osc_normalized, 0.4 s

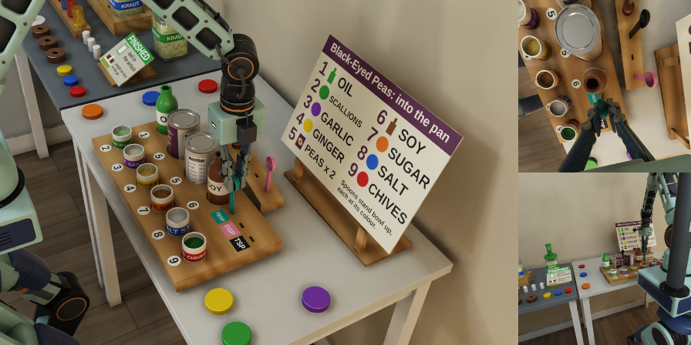R 480 -132 125, 0 0 -100, 100 -1 0, 14. Base. Camera 21 -940 951, 41 64 -65, 86 -50 5

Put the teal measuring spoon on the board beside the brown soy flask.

[0.001, -0.005, -0.032, 0.000, 0.000, 0.000, 0.87, 0.000, 0.000, 0.000]
